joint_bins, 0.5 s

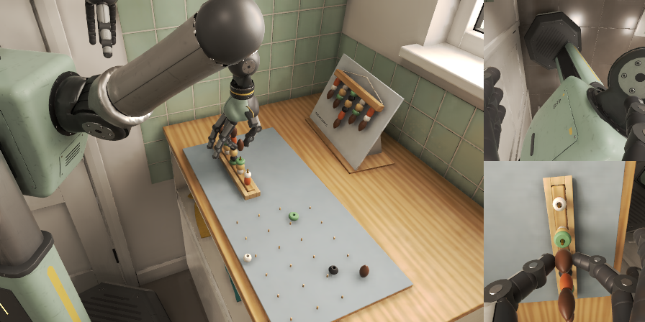R joints 26 131 -30 135 -64 27 -3, 276 -474 143, -1 2 -100, -57 82 3, 16, tips 0 -18 144, 23 79 145, 0 15 146, -23 77 145. L joints 162 -12 -95 82 -65 85 -127, 226 -169 410, -22 3 -98, -82 -55 16, 126, tips 0 76 145, 23 -74 147, 0 -74 147, -23 -74 147. Torso joints 684. Camera -516 -632 728, 77 15 -63, 20 -98 1

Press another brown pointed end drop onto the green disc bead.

126 123 123 129 130 119 129 2 128 128 128 128 128 128 128 128 128 128 128 128 128 128 128 128 128 128 128 255 128 128 128 128 128 128 128 128 128 128 128 128 128
